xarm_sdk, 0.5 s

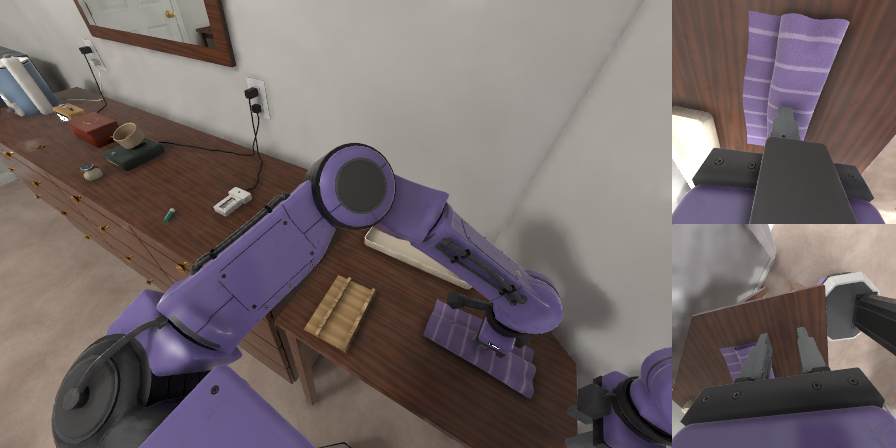R 402 -225 91, 0 0 -100, -100 -3 0, 38. L 491 -69 42, 14 1 -99, -99 0 -14, 0. Base. Camera 118 46 630, 58 41 -71, 57 -82 0
right.set_servo_cartesian([402.0, -225.3, 90.8, -179.9, -0.2, -88.1])
right.set_gripper_position(343)
left.set_servo_cartesian([491.0, -68.9, 42.3, -172.1, 0.3, -89.7])
left.set_gripper_position(0)
base.move(0.0, 0.0, 0.0)

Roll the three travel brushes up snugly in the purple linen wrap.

right.set_servo_cartesian([401.0, -225.1, 91.4, -179.9, -0.2, -88.1])
left.set_servo_cartesian([451.8, -68.6, 49.3, -172.0, 0.3, -89.8])
left.set_gripper_position(5)
